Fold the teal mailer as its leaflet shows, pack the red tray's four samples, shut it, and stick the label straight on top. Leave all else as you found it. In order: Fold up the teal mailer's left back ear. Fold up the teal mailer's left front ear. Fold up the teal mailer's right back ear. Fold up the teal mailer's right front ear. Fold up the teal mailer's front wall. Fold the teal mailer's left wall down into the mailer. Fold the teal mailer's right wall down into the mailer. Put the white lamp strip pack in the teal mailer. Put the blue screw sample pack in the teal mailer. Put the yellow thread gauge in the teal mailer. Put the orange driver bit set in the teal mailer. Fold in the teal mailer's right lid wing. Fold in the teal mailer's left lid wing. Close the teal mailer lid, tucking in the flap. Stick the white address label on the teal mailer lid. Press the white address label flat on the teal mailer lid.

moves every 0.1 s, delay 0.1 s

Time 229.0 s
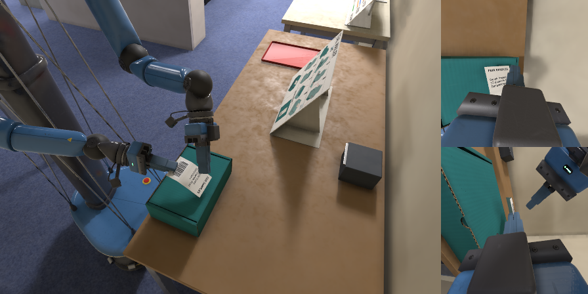C549 R468650362596518480516402492000e333620378 L488643353506571430455439434000e428614449

hold
L500500500
hold
L500500499
hold
hold
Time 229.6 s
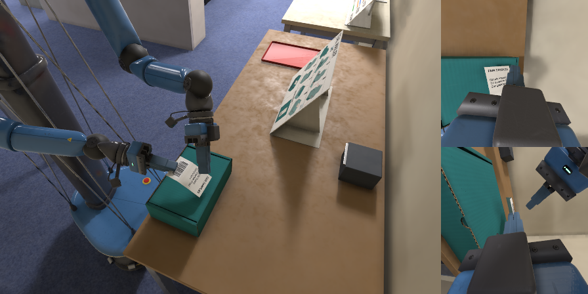C549 R468650363596518480516402492000e333620378 L488643353506571430455439434000e428614449

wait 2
Re499503500 Le500503500
R500499500e499506500 L500499500e501506500
Re498509500 Le501509499
Re498512500 Le502511499
Re497514500 L500499500e502514498
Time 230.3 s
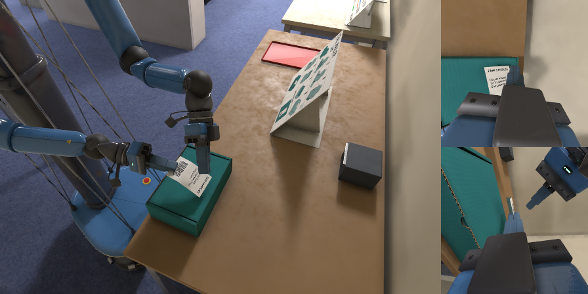C549 R468650362596518480517402492000e333624378 L488643353506571430455439434000e428618448

Re497516500 Le503515498
Re498518500 Le503516497
Re498519500 Le504517497
Re498520500 Le504517497
Re499520500 Le504517496
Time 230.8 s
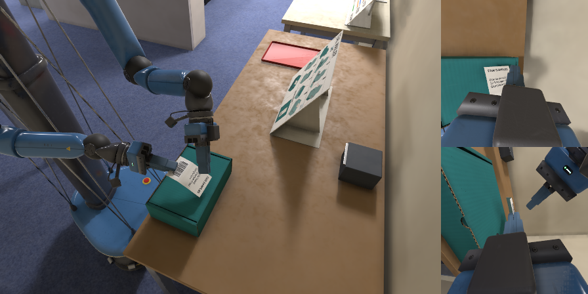C549 R468650363596518480517402492000e331634379 L488643353506571430455439434000e430627446

Re499519500 Le504516496
Re500518500 Le504515496
Re500517500 L500500500e504513497
R500500500e501515500 Le504512497
Re501513500 L500500500e503509498
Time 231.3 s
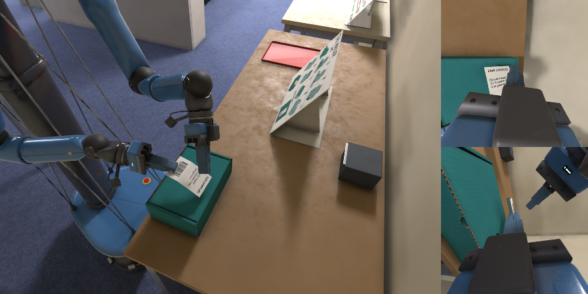C549 R468649363596518481517402492000e331642379 L488643353507571430455439434000e432634444

Re501510500 Le502507498
R500500500
hold
hold
hold
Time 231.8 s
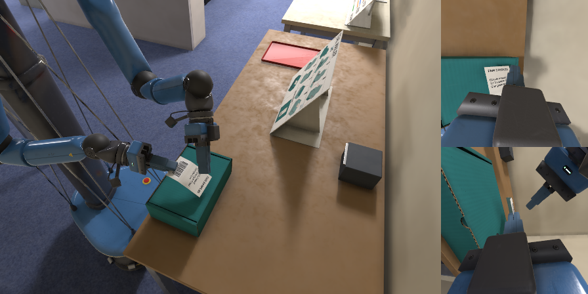C549 R468649363596518481517402492000e331646378 L488642353506571430455439434000e433636443

R500510499500499500500
R500518499500497499500
R498518500
R496515501 L499502501
R495513503 L496514502
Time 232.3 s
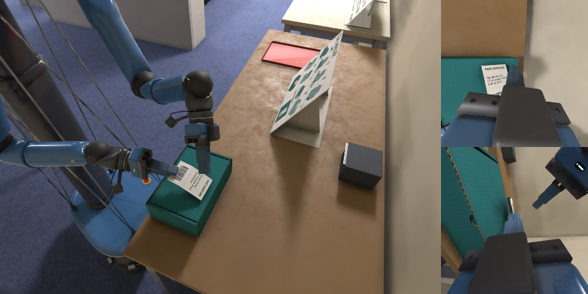C549 R467655362597517483516402493000e331646380 L488643353506571430455439434000e433636444

R495511503 L493527504
R496511502 L491532505499500499500
R497511501 L491531504499499499500
R498508501 L493528503
L495524502
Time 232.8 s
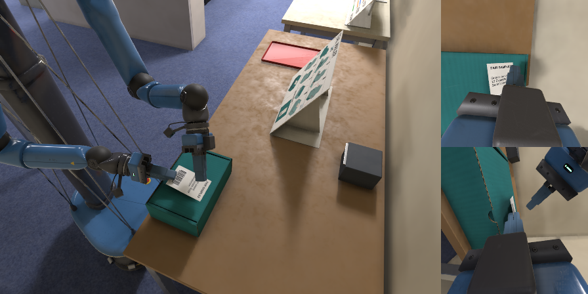C549 R465662363597517483516402493000e329645380 L485657355508570429455439434000e426643450

L497519501
R500500500500500500514 L499515501
R500500500500500500513 L500508500
hold
hold
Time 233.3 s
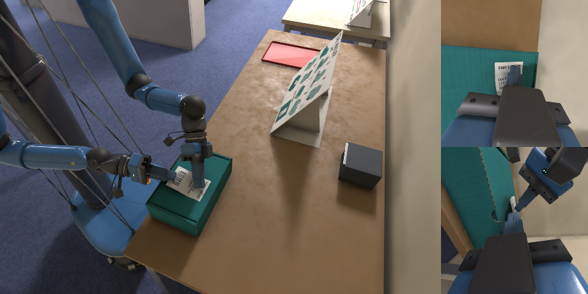C549 R465663363597517483516401493000e329645380 L484664355508570429455439435000e424644451

hold
hold
hold
hold
R493499503
R486498506
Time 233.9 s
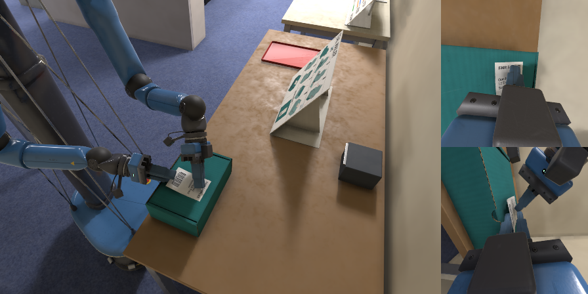C549 R465663364597517483516401493013e329645380 L484664355508570429455439435000e424644451

R482496507
R481492506 L500503500
R478483505 L500498500
R477476504 L498493501
R485482503 L487491506
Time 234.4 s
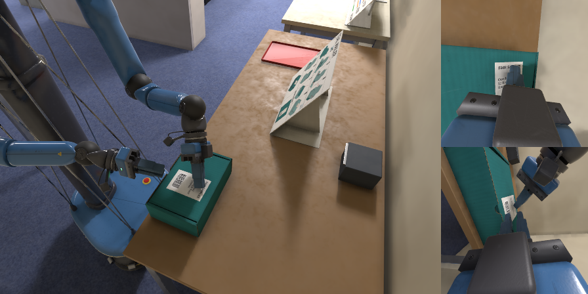C549 R455658367597517483516402493013e318639375 L484664355508570429455439435000e424644451

R495493501 L477493510
L479500509
L488505506
L495509503
L498511500
